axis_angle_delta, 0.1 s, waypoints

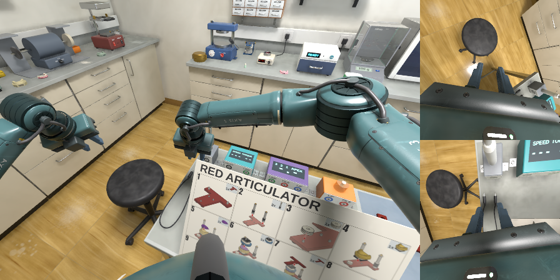R 520 46 132, 26 0 -97, -23 -97 -6, 32. L 509 360 202, 49 4 -87, 44 -88 21, 32. Base. Head 0 42. Camera 113 0 575, 74 0 -67, 0 -100 0

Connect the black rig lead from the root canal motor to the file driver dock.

right position: -0.4 -0.1 -3.3; rotation: -0.31 0.19 -0.93 8.0
left position: 0.1 0.0 -0.1; rotation: -0.19 -0.08 0.98 0.6
base: 0.0 0.1 0.0
head: 0.5 -0.1
